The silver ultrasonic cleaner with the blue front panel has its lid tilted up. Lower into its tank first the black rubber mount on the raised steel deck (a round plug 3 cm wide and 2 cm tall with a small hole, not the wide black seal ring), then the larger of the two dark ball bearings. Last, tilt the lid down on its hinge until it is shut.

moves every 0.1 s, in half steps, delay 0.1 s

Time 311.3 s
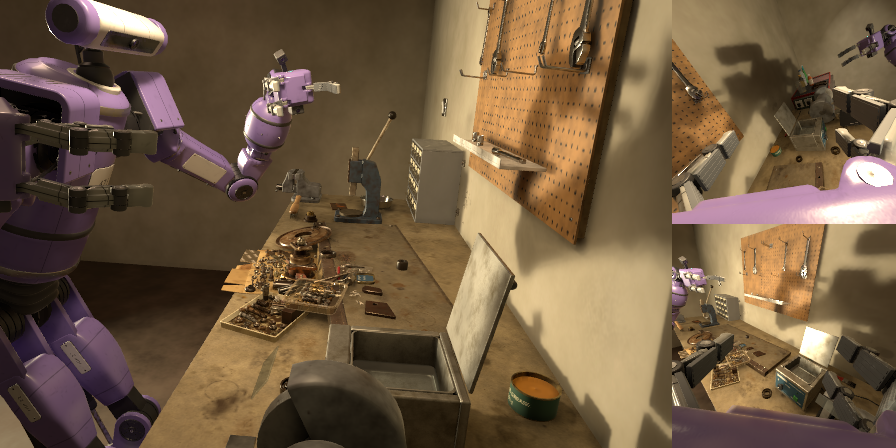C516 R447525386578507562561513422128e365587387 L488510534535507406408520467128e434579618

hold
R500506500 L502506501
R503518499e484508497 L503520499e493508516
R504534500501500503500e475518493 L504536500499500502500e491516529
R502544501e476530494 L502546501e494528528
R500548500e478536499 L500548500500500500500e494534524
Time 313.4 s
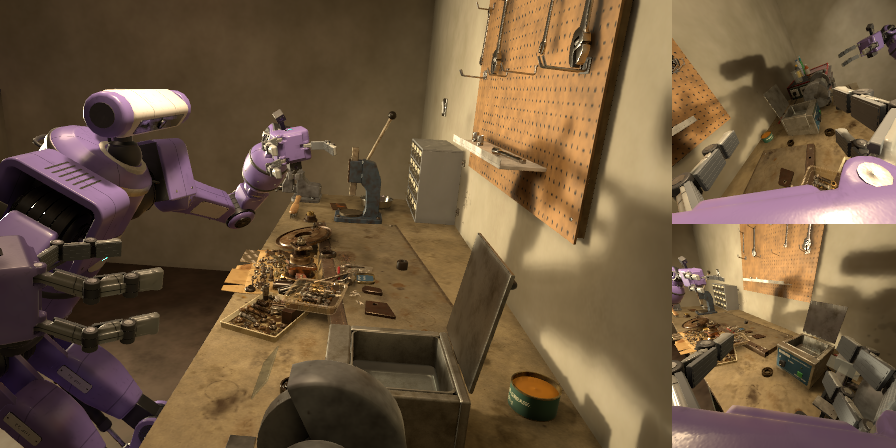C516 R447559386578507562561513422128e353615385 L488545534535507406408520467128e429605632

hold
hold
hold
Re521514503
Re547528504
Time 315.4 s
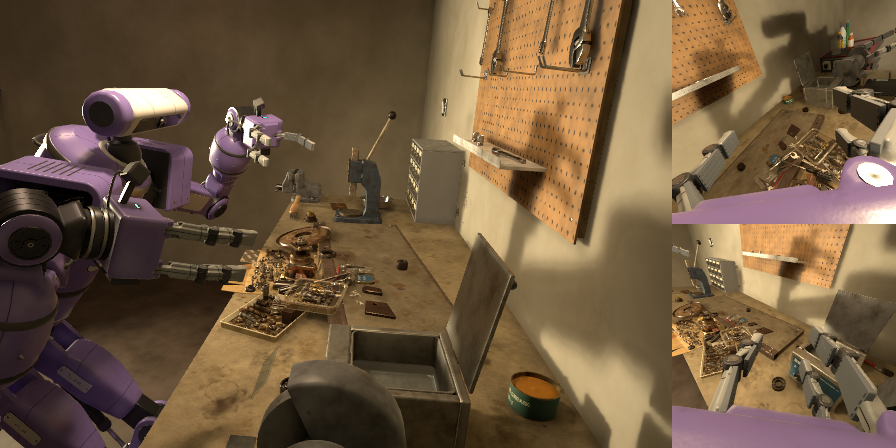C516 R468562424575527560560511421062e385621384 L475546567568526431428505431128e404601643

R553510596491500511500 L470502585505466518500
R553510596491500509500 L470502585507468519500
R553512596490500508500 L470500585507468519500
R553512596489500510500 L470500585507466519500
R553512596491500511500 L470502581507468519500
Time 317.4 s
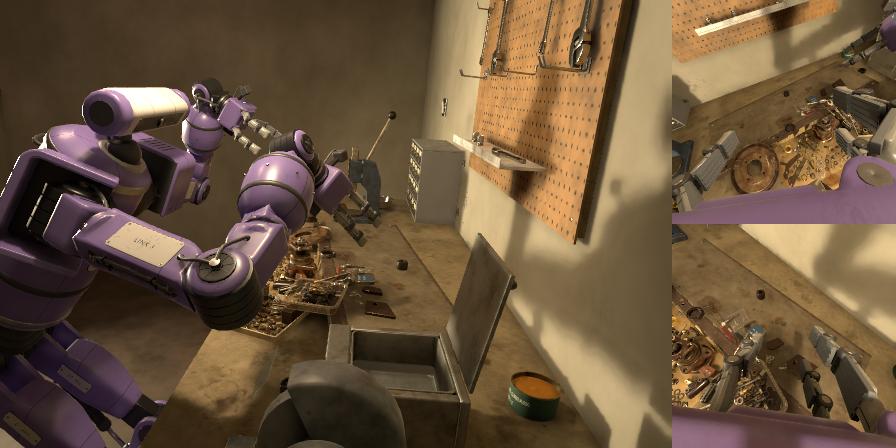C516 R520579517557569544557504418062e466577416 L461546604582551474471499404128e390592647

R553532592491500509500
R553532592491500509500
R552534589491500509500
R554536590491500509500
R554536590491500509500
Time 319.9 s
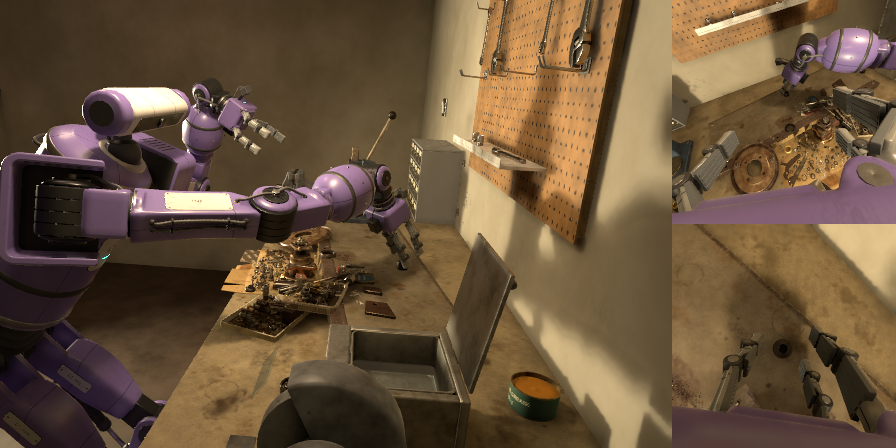C516 R556614574541586529557500418062e473570494 L461546604582551474470499404128e390592647

R506512505
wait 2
R500500500500500500460
R500500500500500500460
R500500500500500500460
hold
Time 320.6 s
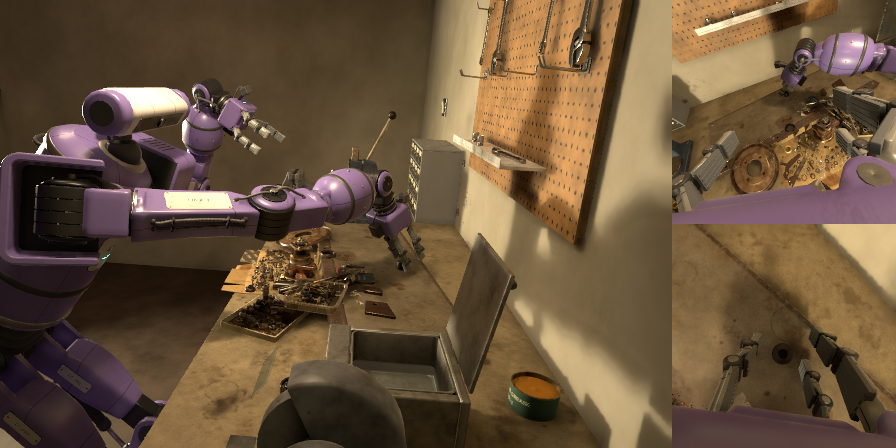C516 R557616575542586529557500418062e471570498 L461546604582551474470499404128e390592647

hold
R500500500500500500467
hold
hold
hold
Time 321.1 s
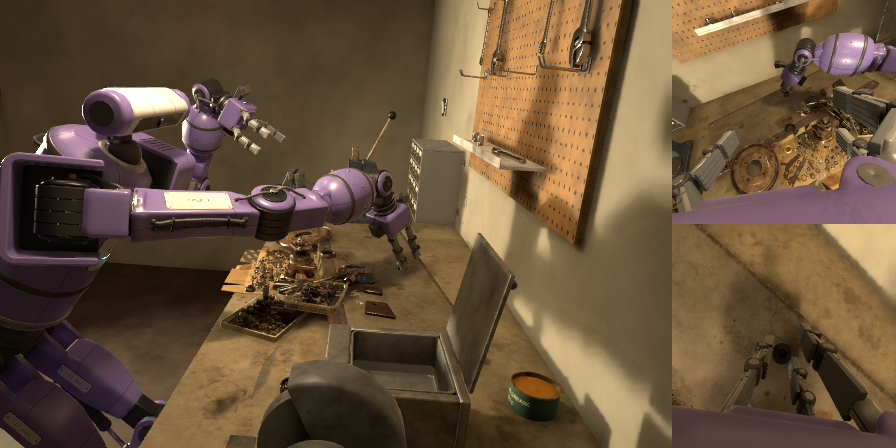C516 R557616575542586529557500418028e471570498 L461546604582551474470499404128e390592647

hold
R500478496
R499452488
R496428476
R492418464500502500500
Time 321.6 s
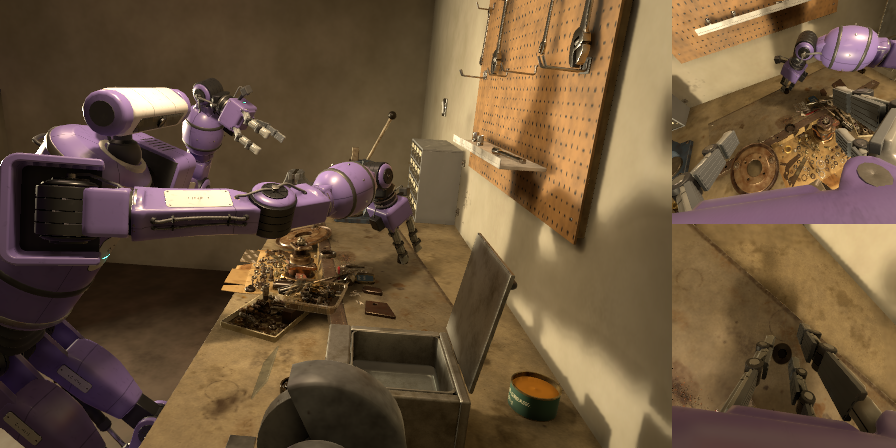C516 R556607572542586529557500418028e473567494 L461546604582551474470499405128e390592647

R491420443500506500500
R486434424499508502500
R483454407501510503500
R483470398501510503500e514514397
R482482395499512502500
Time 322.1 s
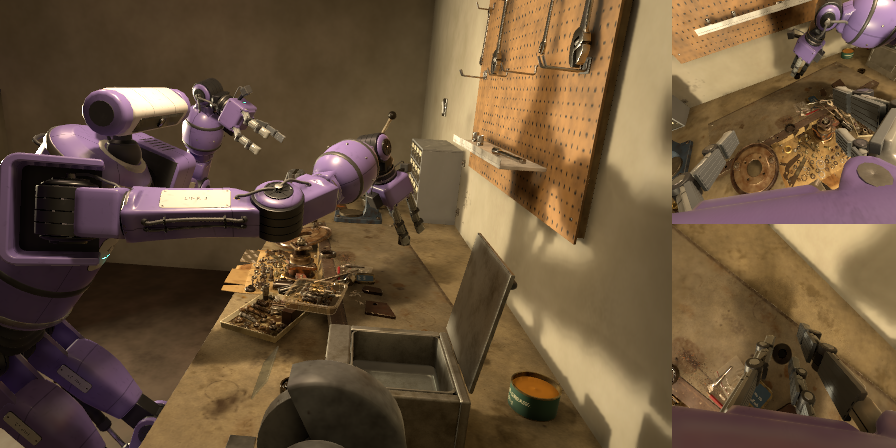C516 R553591554544586527551500414028e478563475 L461546604582551474470499405128e390592647

R481488392499512502500
R481488392499512502500
R481488392499512502500
R481488392499514502500
R481488392499514502500
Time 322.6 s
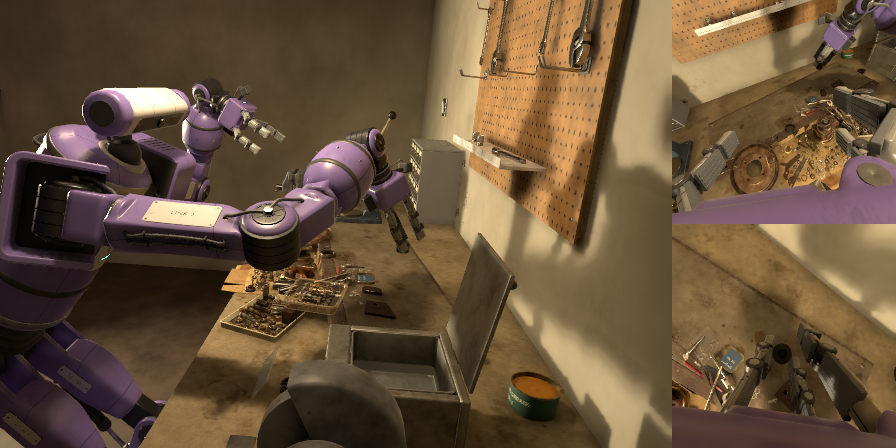C516 R547587522547586521540500408028e477567443 L461546604582551474470499405128e390592647

R481488392499512502500
R481486392499512502500
R481488392499512502500
R481490392500514504500
R481492392500514504500
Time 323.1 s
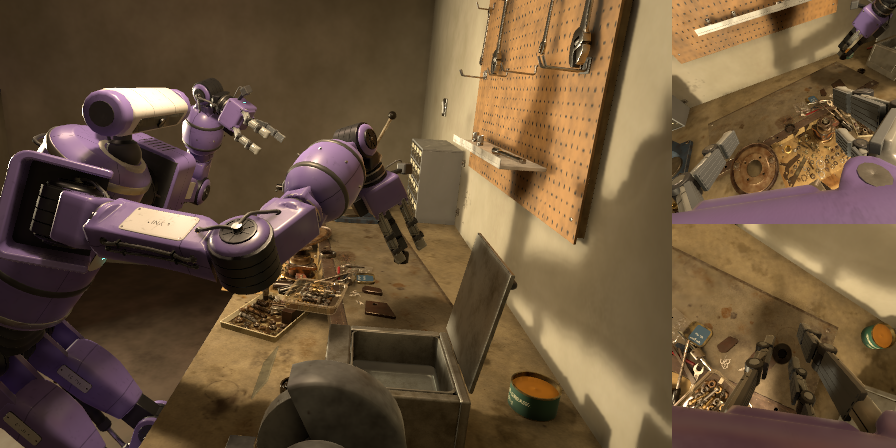C516 R542584496549586516530500405028e471567425 L461546604582551474470499405128e390592647

R481492392498514505500
R481494392498514505500
R480496394499514506500
R481498392500514509500
R481498392498514510500
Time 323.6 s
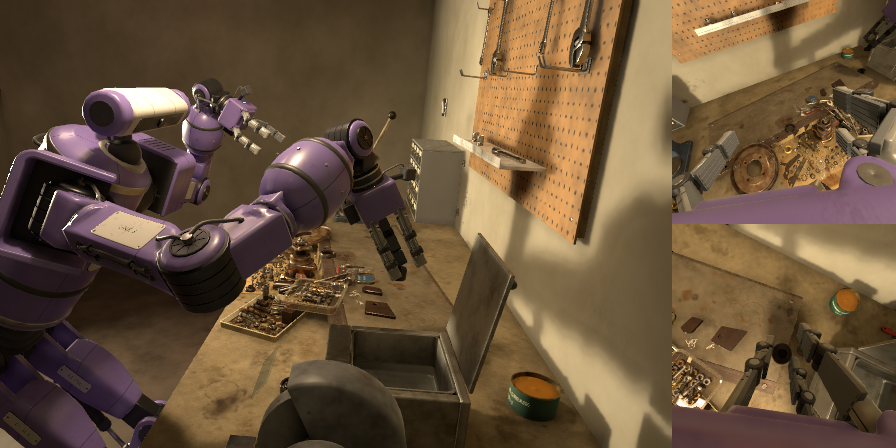C516 R537582467546588509517501402028e460566406 L461546604582551474470499405128e390592647

R480500394498514510500
R478502393500514511500
R479504392499514513500
R480506394498514514500
R482506404499514513500
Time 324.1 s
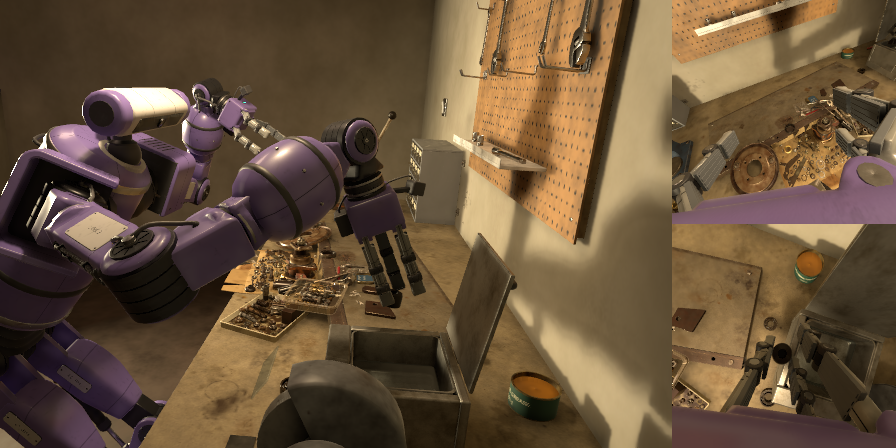C516 R531582437537593503505501400028e448564393 L461546604582551474470499405128e390592647

R483506416497514512500
R487504432498510510500
R490504454499506506500
R495502478498504504500
hold
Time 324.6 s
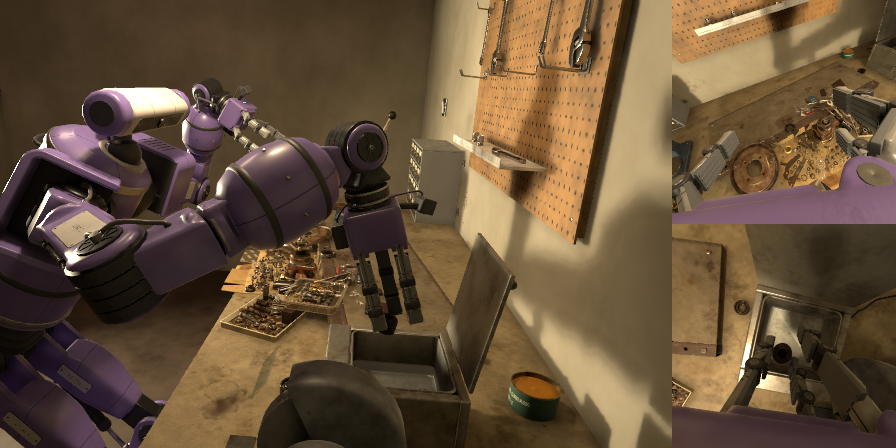C516 R528584418529596499495500400028e441561387 L461546604582551474470499405128e390592647

R502500501
hold
hold
hold
R504520502500500504500
R506540501501500507500
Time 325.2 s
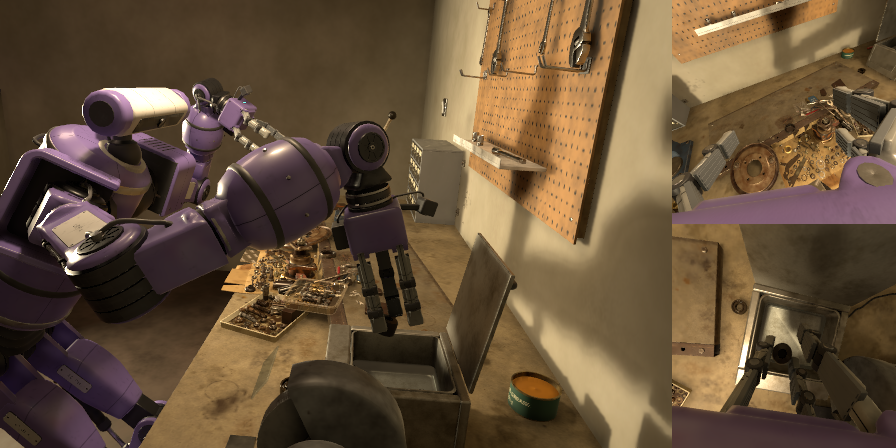C516 R528584418529596498495500400028e442562388 L461546604582551474470499404128e390592647

R507562499501502507500
R504570500
R500574500499500502500
R500568500
R500558500
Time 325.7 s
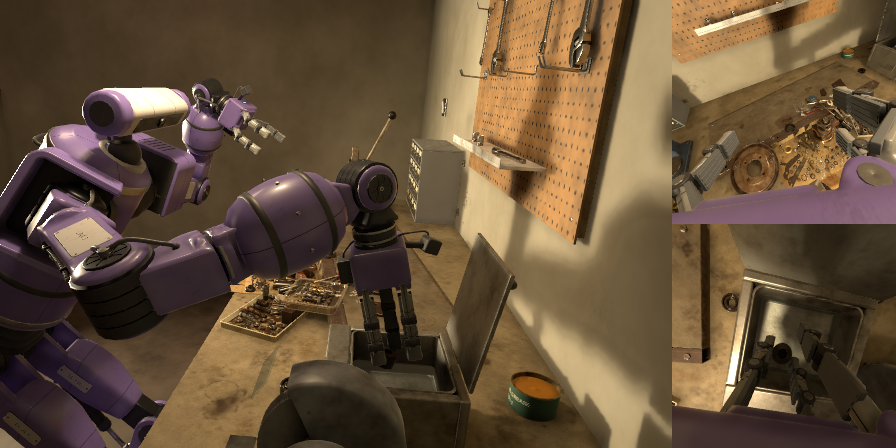C516 R529601418524597498494500400028e441569387 L461546604582551474470499404128e390592647

R500544500
R500532500
R500526500502500501514
R500514500
R500504500500500500500
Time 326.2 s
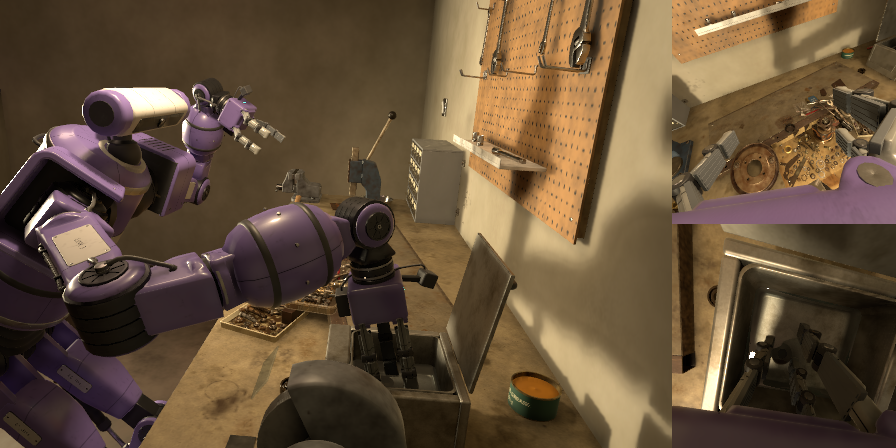C516 R529611418524597499494500400028e439572386 L461546604582551474470499405128e390592647

hold
hold
hold
R500500500
hold
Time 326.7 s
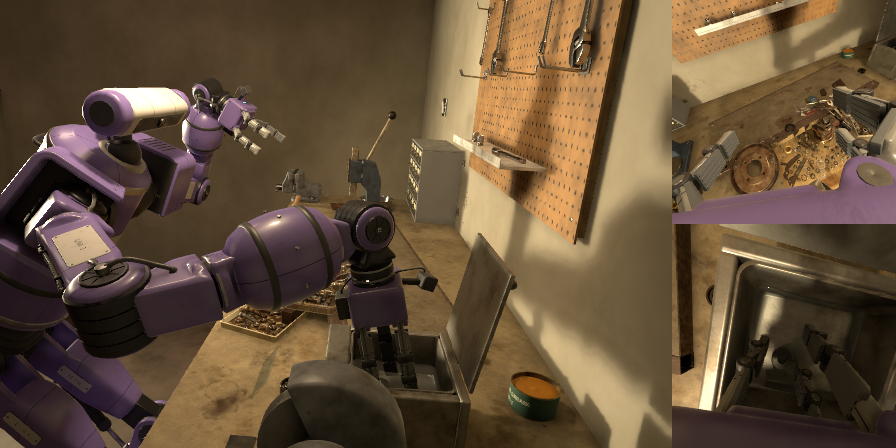C516 R529612419524597499494500400042e439572386 L461546604582551474470499404128e390592647

hold
R500476500
R500450500
R500422500
R497406501500502500525
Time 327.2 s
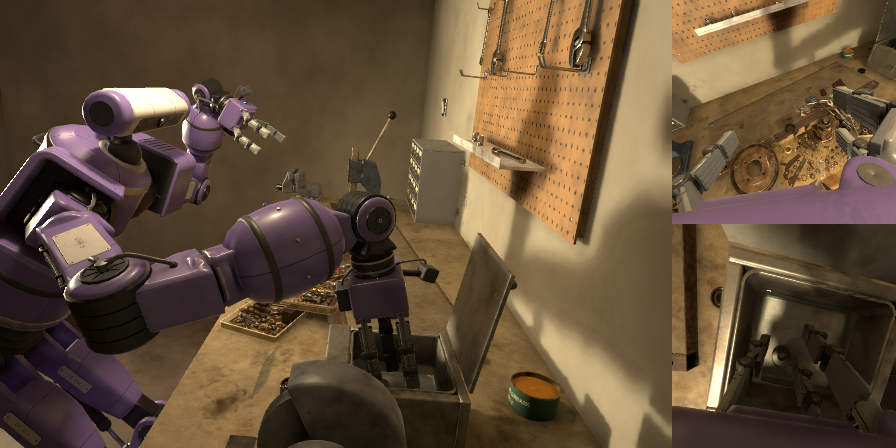C516 R529605418524597499494500400042e441568387 L461546604582551474470499404128e390592647

R482404510498510499500
R465418519498518499500e496460498
R447450531496528498500e484464491
R432480537496534498500e473462483
R426496541497538497500e468466483
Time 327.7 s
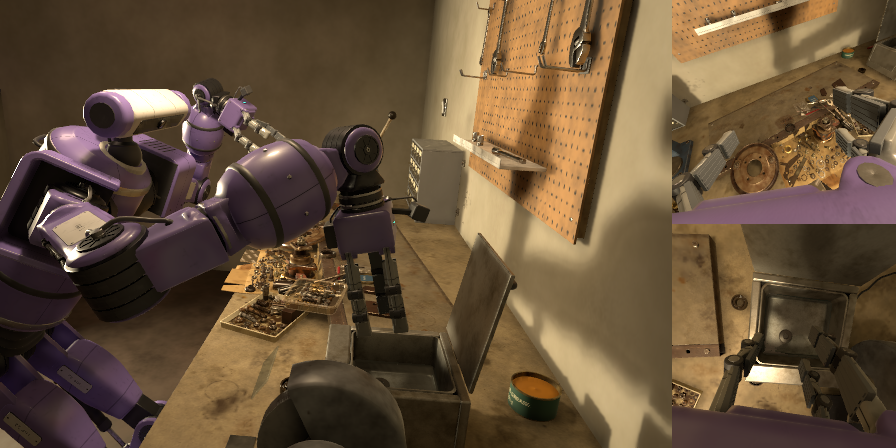C516 R520585424525597493478498403067e438558386 L461546604582551474470499404128e390592647

R424504542499538497500e474478486
R420510545498538499500e480476491
R418522546497538501500e488476497
R418538546498536499500e493494497
R424556542498532499500e499510497
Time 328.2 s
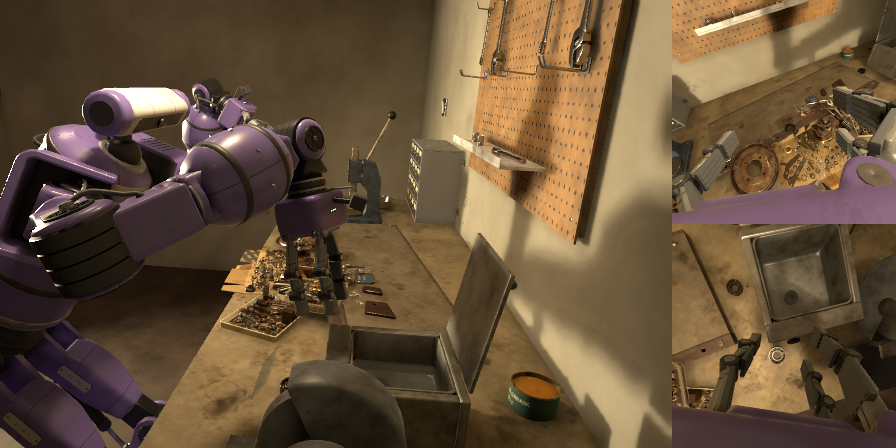C516 R499587435524595481445497417067e433552384 L461546604582551474470499404128e390592647

R447576529500522500500
R473584516501510503500
R490574507501504503500
R497550503
R499526502
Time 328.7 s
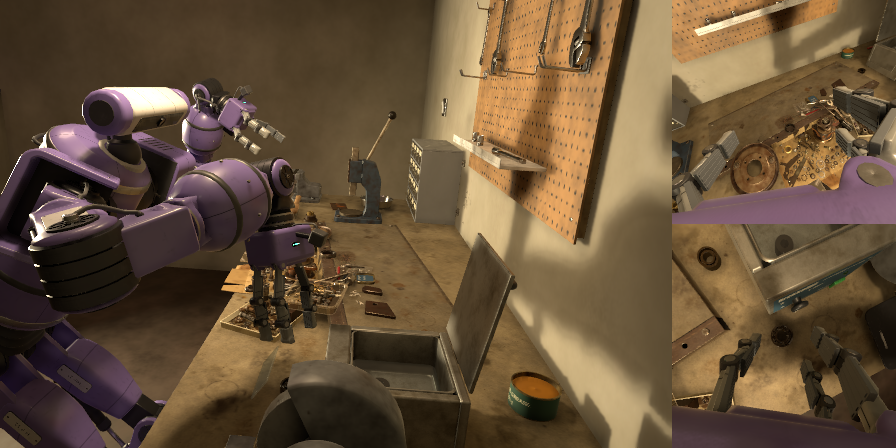C516 R489606441521595477433497426067e433558383 L462546604582551474470499404128e390592647

hold
hold
hold
R502518495
R506538492
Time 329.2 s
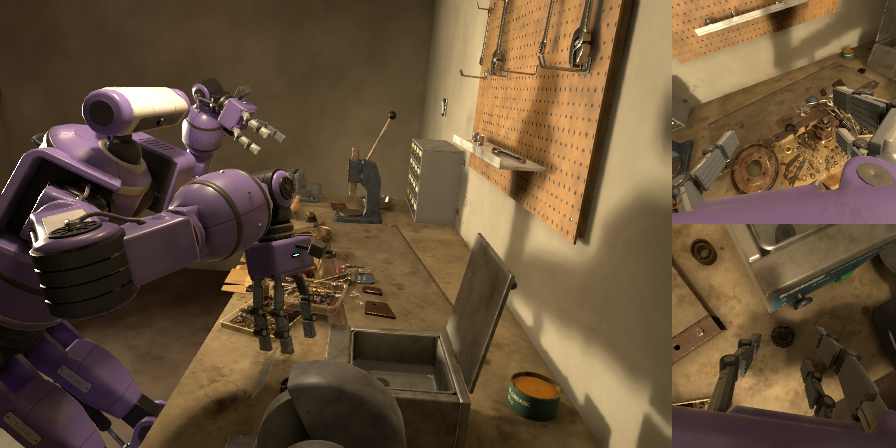C516 R489608441521595477433497425067e433559382 L461546604582551474470499404128e390592647

R509550489
R512554488
R511554490
R509548489
R509538491
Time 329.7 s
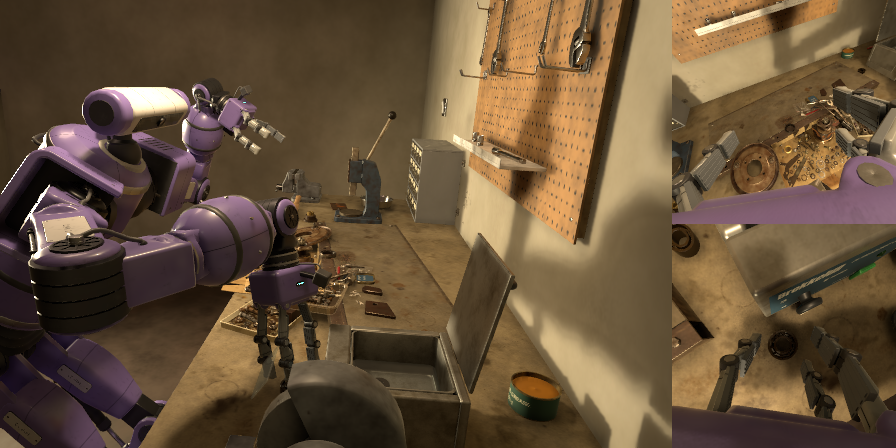C516 R491621438521595477433497425067e432564382 L461546604582551474470499405128e390592647

R507526494
R501514498
R500504500
hold
R500500500500500500474
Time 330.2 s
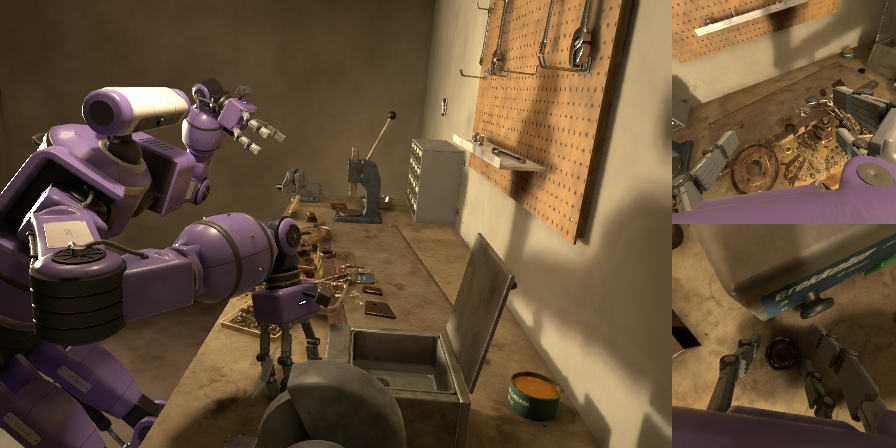C516 R493627437521595477433497425067e432566381 L461546604582551474470499404128e390592647

hold
hold
hold
hold
hold
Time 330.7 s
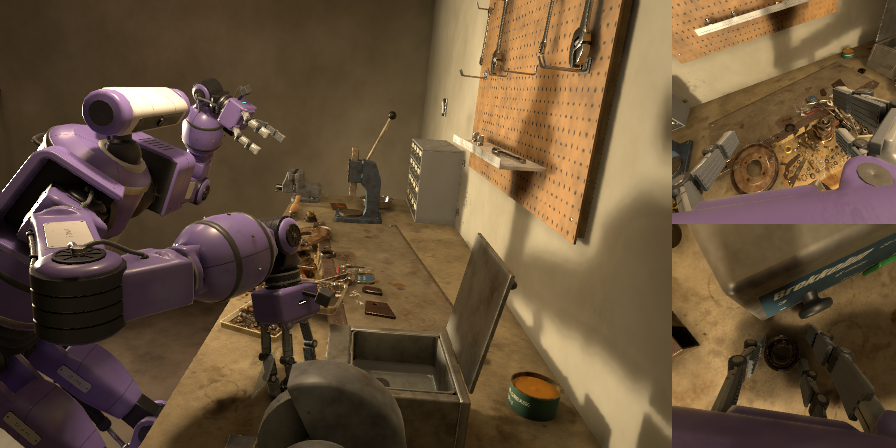C516 R492627436520595477434496425050e432566381 L461546604582551474470499404128e390592647

hold
hold
R502478501e500484500
R502452501e498472499
R500424500
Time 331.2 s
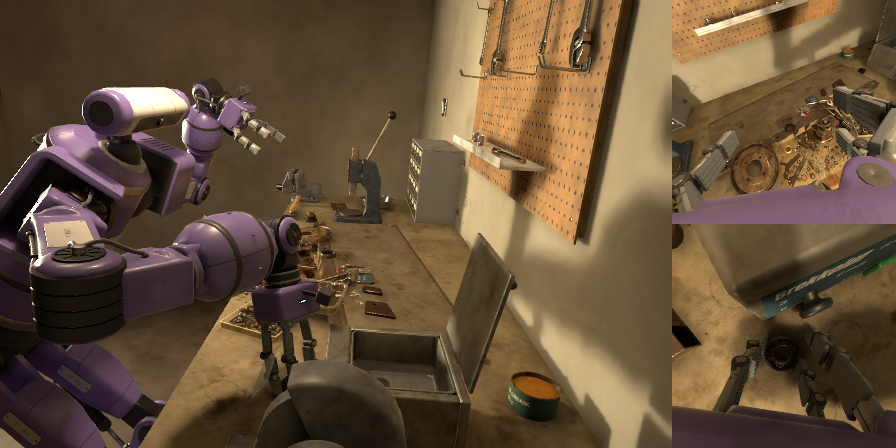C516 R493625437521595477433497425050e432565381 L461546604582551474470499404128e390592647

R502406496500498500500
R508398488500494500500
R515398476500486500500
R524408461500476500500
R532420449500470500500
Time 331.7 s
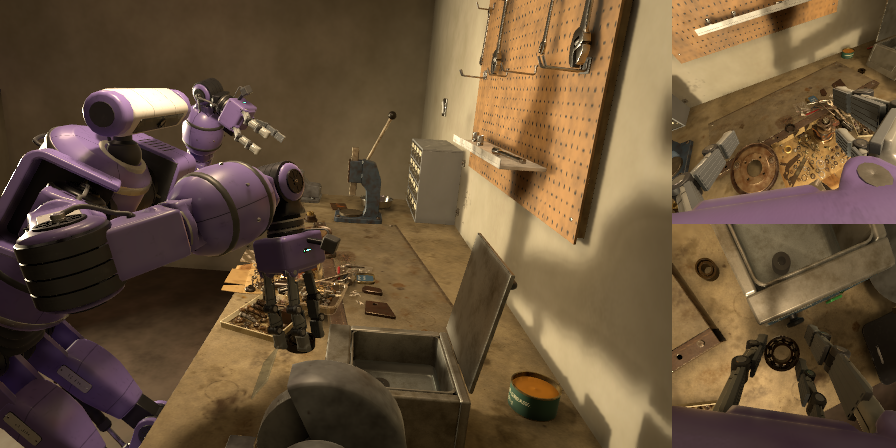C516 R494601434522595479438497422050e430555381 L462546604582551474470499404128e390592647

R540438441500466500500
R547452440498464499500
R561466442498464499500
R577476447499464497500e513500506
R590490457499466497500e533506515
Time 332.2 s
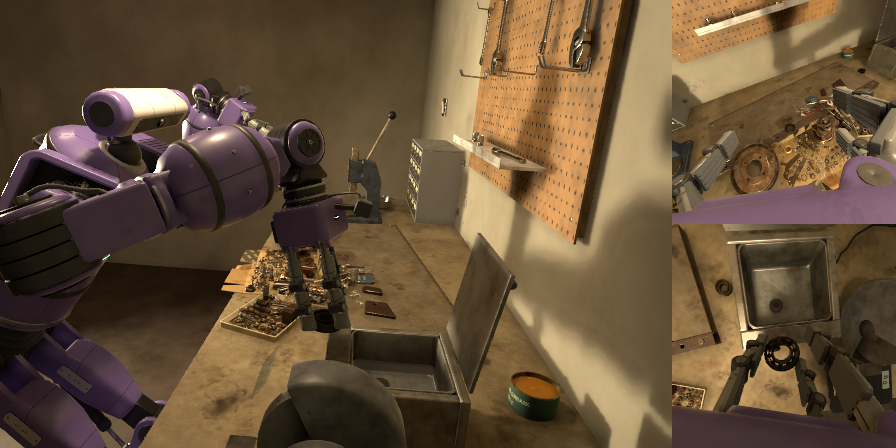C516 R509584417528595488469497405050e426551380 L461546604582551474470499404128e390592647

R599500466497470497500
R598518472497476497500
R588534481498480495500
R556560488497486497500
R524578496499494497500
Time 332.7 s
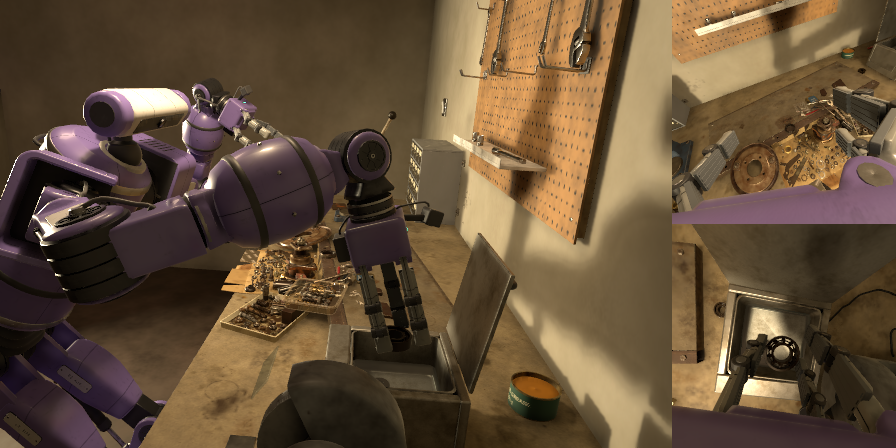C516 R533588409531595495493497400050e438557386 L462546604582551474470499404128e391592647

R506586501
R499586502
R499572502
R499556502
R499542502
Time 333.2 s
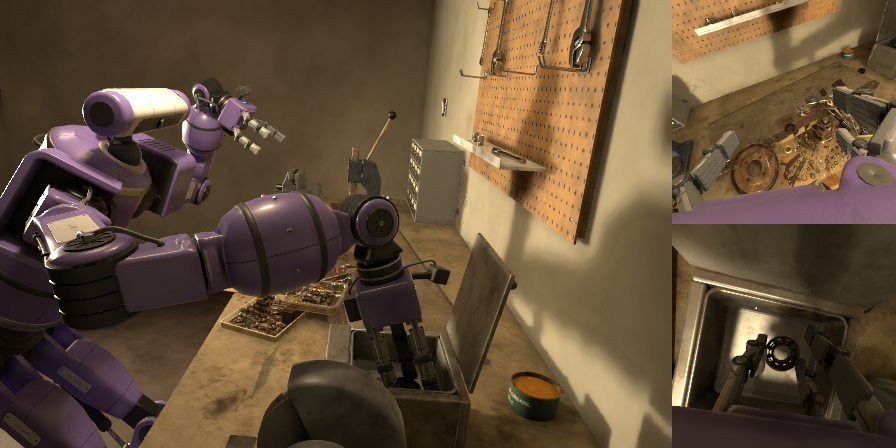C516 R535609409532594495494497400050e436564384 L462546604582551474470499404128e391592647

R500532500500500500510
R500518500500500500508
hold
hold
hold
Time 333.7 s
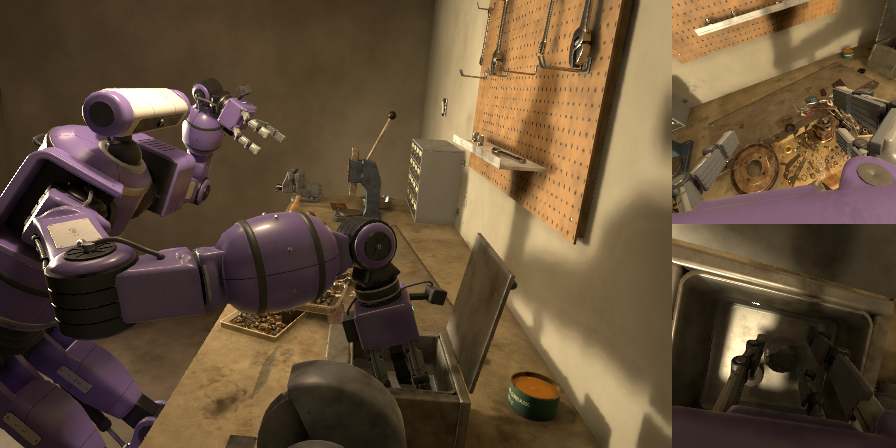C516 R534614409532594495494497400053e436565384 L461546604582551474470499404128e390592647

hold
hold
hold
R501482498
R501456498
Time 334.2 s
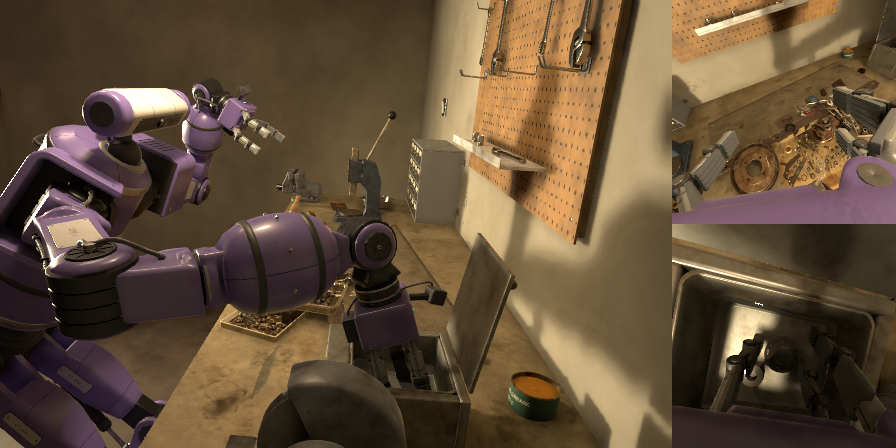C516 R534614409532595495494497400058e436565384 L461546604582551474470499404128e390592647

R500428500
R499414502500500500490
R501406503503506499500
R504408506508514497500e511466509
R506426511514524493500
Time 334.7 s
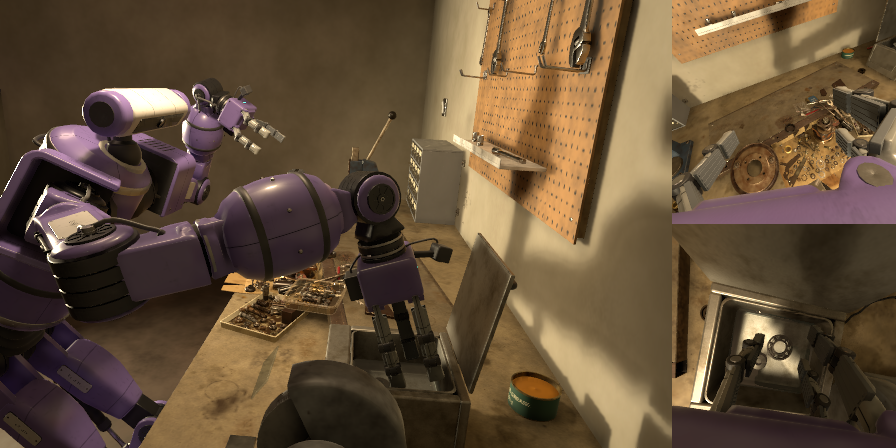C516 R535596409533594496492498400058e438560385 L461546604582551474470499404128e391592647

R507444519520532489500
R510454522524538487500
R511452520526540486500
R511452520525540487500
R510452522525540487500
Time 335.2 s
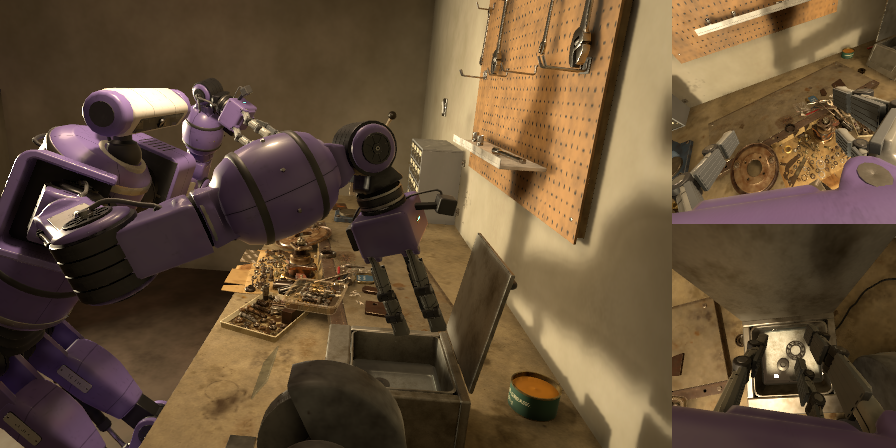C516 R537578414543590503460521411048e438555386 L461546604582551474470499404128e390592647

R512452523525540487500
R511452520525540487500
R513452519524540487500
R516456518524540487500
R520462520524538487500
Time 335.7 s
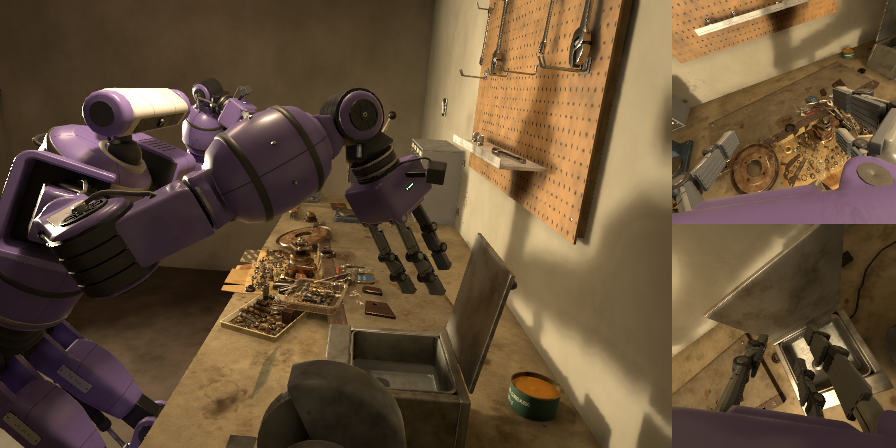C516 R540565420555584505435546439048e439553387 L461546604582551474470499404128e390592647

R525466518524536487500
R528468515523536488500
R530472516523534488500
R530474516521534488500
R531476514520534489500
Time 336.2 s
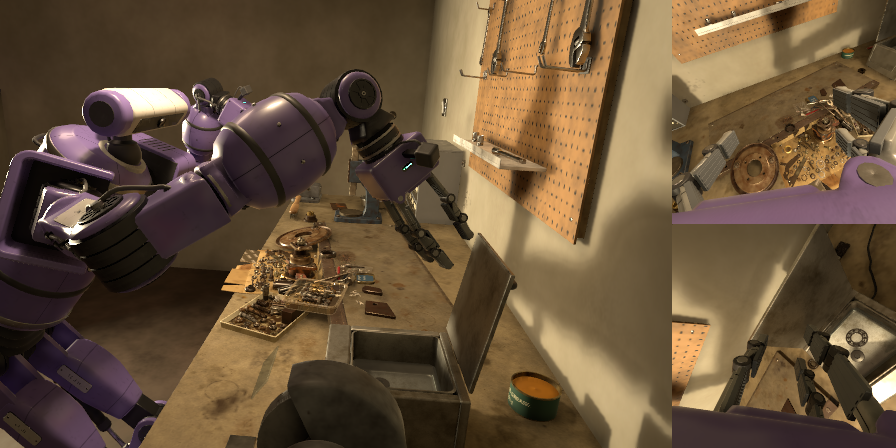C516 R547556425565576502426563476048e444552391 L461546604582551474470499404128e390592647

R527478512518530490500
R524482511515524491500
R516486507511518494500
R511492505507512494500
R505496502503506497500
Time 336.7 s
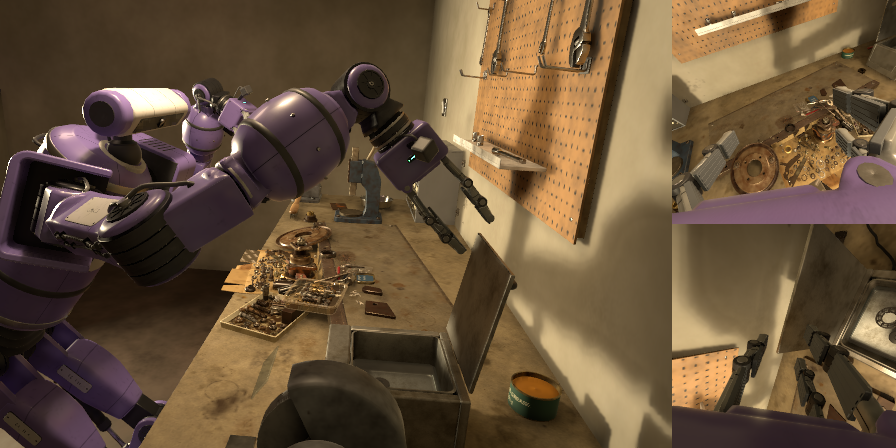C516 R554551428570571496429570503048e449552395 L461546604582551474470499404128e390592647

hold
hold
hold
R509516500
R514532498500500500478
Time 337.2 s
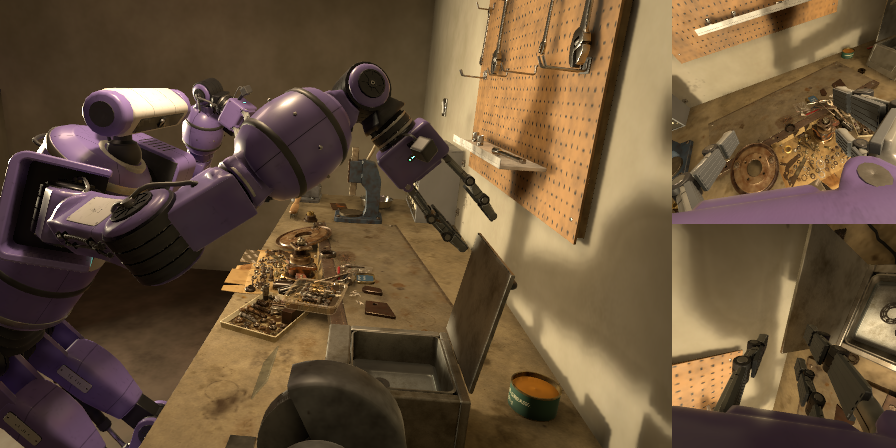C516 R554551428571571496429571505048e449553395 L461546604582551474470499404128e390592647

R504536500499500502500
R484526501500500504500e487504485
R459512503501500507500e476496480
R439504503500500509500e468492474
R426512504501500513500
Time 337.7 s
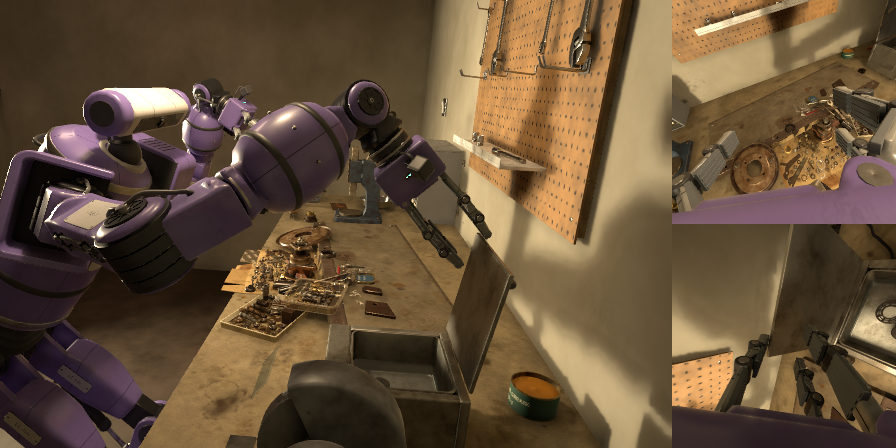C516 R552556428569572496428569505041e446554392 L462546604582551474470499405128e390592647

R426530504501498516500
R430540504501498516500
R432550504501500518500
R437562502501500518500
R446574502501500518500
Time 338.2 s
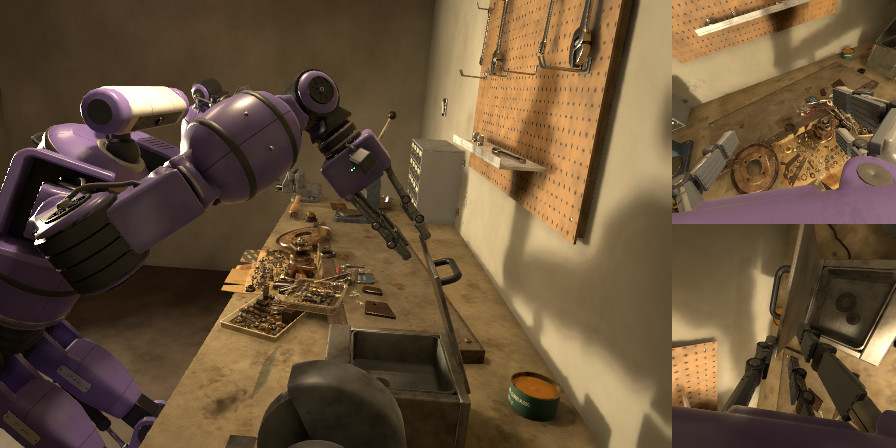C516 R528559429563577496423563505026e432552383 L461546604582551474470499405128e390592647

R455580502501500516500
R457566503501500512500
R454560503500500511500
R462560502500500509500
R475562502502500510500
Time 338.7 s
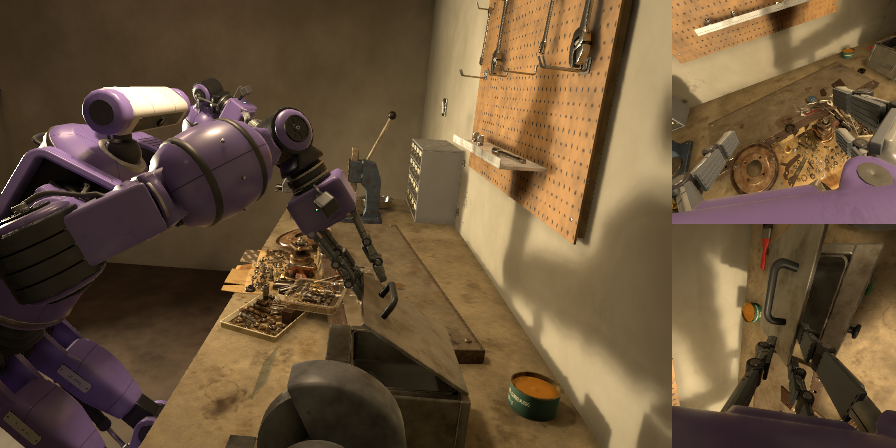C516 R516578430555584496417555505026e422553378 L461546604582551474470499405128e390592647

R484558501501498512500e487502494
R493550501501500513500
R498540499501500516500
R503526499502500521500
R505512498503500528500
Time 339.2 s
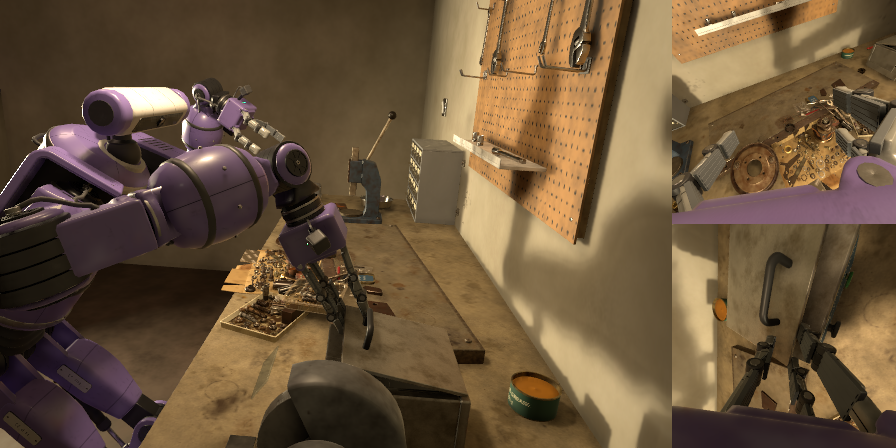C516 R512591430544590498410544505028e424555378 L461546604582551474470499404128e390592647

R507508499503500532500
R509508500502500534500
R509508500501500527500
R509506500502500521500
R507508499500500509500
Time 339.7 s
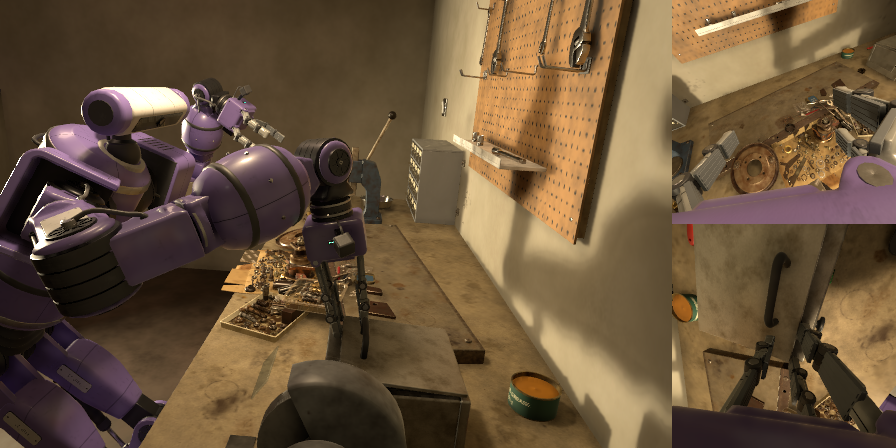C516 R512592430520598499402520506029e435558384 L461546604582551474470499404128e390592647

R507508499499500497500
R507506499
R507502499501500494500
R507502499
R507502499
